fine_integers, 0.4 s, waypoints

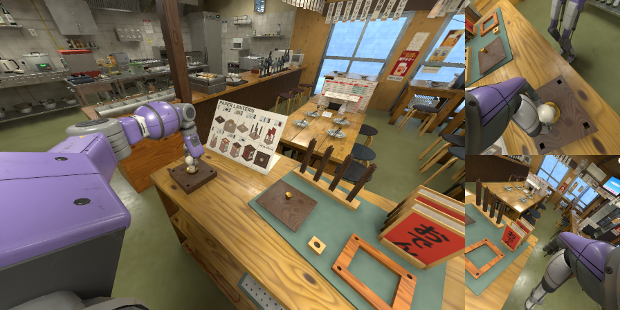R 421 -361 354, 0 0 -100, 100 0 0, 96, tips 15 -12 123, 21 106 124, 4 106 125, -13 107 122. L 431 563 108, 2 47 -88, 1 88 47, 23, tips 14 -21 124, 15 -72 125, 6 -45 62, -10 -42 56. Base. Head 40 37. Camera 132 56 556, 61 51 -60, 65 -76 0
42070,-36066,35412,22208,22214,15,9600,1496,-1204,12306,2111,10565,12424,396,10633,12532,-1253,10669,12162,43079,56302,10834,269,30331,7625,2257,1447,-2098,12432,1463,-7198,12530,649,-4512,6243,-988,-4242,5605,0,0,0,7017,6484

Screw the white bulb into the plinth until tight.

42045,-36068,35455,22203,22209,25,9600,1492,-1200,12307,2112,10562,12425,393,10631,12533,-1256,10666,12164,42903,56490,10807,12949,25290,6380,736,1614,-3677,12073,1703,-5528,12136,650,-4514,6234,-986,-4245,5597,-4,0,0,7031,6470
